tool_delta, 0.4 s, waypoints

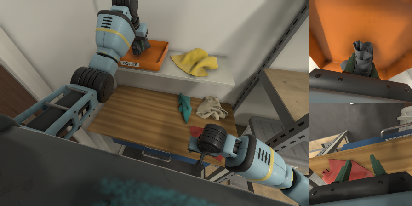R 198 572 224, 6 98 17, -97 1 26, 52. L -79 269 633, 11 91 40, -96 0 27, 26. Base. Head 15 47. Camera 1443, 0 73 68, 100 0 0

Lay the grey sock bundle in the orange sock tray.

R500500500500500500499 L507501515500509500498
